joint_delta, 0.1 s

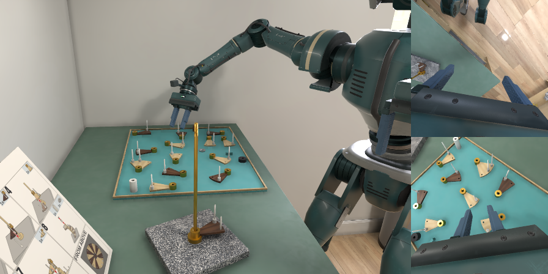R joints 42 108 -81 83 -23 43 -86, 318 -625 109, 54 24 -81, 41 -91 0, 35. L joints 98 47 -75 117 -76 106 -108, 379 174 292, 0 0 -100, 0 100 0, 110. Torso joints 363. Base. Camera 936 307 504, -59 -72 -37, -78 62 2

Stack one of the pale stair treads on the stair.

R562502393427615523407500 B500500500
